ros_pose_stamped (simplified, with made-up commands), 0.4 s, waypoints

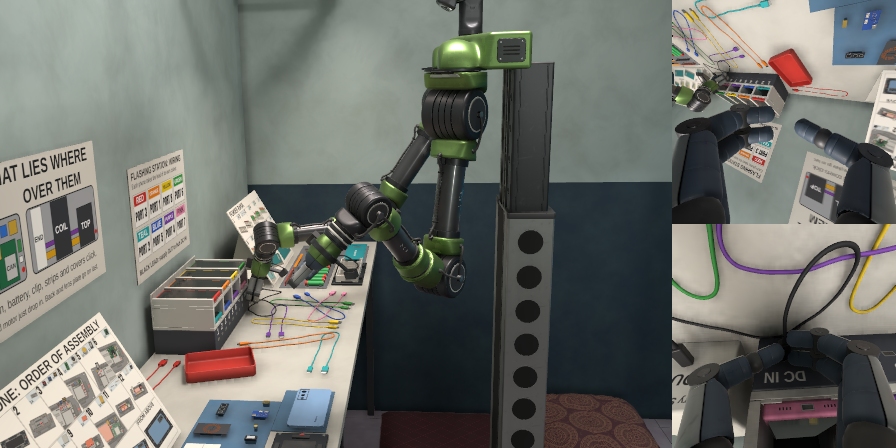R 672 -132 33, 27 5 -96, -9 100 3, 2, tips 0 -9 126, 12 11 131, -12 11 131. L 422 452 292, 57 -46 -68, 40 88 -26, 20, tips 0 19 129, 12 -17 130, -12 -17 130. Base. Camera 180 1829 735, 11 -97 -23, -99 -11 -3
right_pose: {position: {x: 0.6724, y: -0.1324, z: 0.0327}, orientation: {x: -0.042, y: 0.989, z: 0.021, w: 0.137}}
right_gripper: {position: 0.0023}
right_thumb: {thumb_x: 0.0000, thumb_y: -0.0086, thumb_z: 0.1259}
right_index: {index_x: 0.0115, index_y: 0.0108, index_z: 0.1309}
right_middle: {middle_x: -0.0115, middle_y: 0.0108, middle_z: 0.1309}
left_pose: {position: {x: 0.4216, y: 0.4517, z: 0.2920}, orientation: {x: 0.146, y: 0.905, z: -0.201, w: 0.345}}
left_gripper: {position: 0.0196}
left_thumb: {thumb_x: 0.0000, thumb_y: 0.0193, thumb_z: 0.1295}
left_index: {index_x: 0.0115, index_y: -0.0174, index_z: 0.1302}
left_middle: {middle_x: -0.0115, middle_y: -0.0174, middle_z: 0.1302}
base: {forward: 0.0000, left: 0.0000, turn_left: 0.000}

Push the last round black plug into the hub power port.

right_pose: {position: {x: 0.6799, y: -0.1328, z: 0.0333}, orientation: {x: -0.041, y: 0.989, z: 0.022, w: 0.139}}
right_gripper: {position: 0.0000}
right_thumb: {thumb_x: 0.0000, thumb_y: 0.0030, thumb_z: 0.1183}
right_index: {index_x: 0.0115, index_y: -0.0015, index_z: 0.1234}
right_middle: {middle_x: -0.0115, middle_y: -0.0016, middle_z: 0.1233}
left_pose: {position: {x: 0.4222, y: 0.4515, z: 0.2918}, orientation: {x: 0.145, y: 0.905, z: -0.201, w: 0.344}}
left_gripper: {position: 0.0201}
left_thumb: {thumb_x: 0.0000, thumb_y: 0.0186, thumb_z: 0.1293}
left_index: {index_x: 0.0115, index_y: -0.0169, index_z: 0.1304}
left_middle: {middle_x: -0.0115, middle_y: -0.0170, middle_z: 0.1304}
base: {forward: 0.0001, left: 0.0000, turn_left: 0.000}
